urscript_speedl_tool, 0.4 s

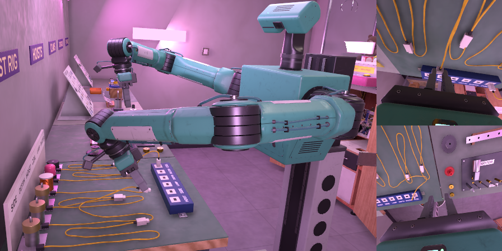R -218 254 1206, 14 99 3, -28 1 96, 28. L -106 413 842, 51 85 13, -25 0 97, 16. Base. Camera 480, 2 26 96, 100 -6 0

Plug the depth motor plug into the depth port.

speedl(in_tool([0.000, 0.000, 0.000, 0.00, 0.00, 0.00]), a=5) # right
rq_move(190) # right
speedl(in_tool([-0.074, 0.046, -0.052, 0.00, 0.72, -0.01]), a=5) # left
rq_move(255) # left
set_base([0.000, 0.000, 0.000])
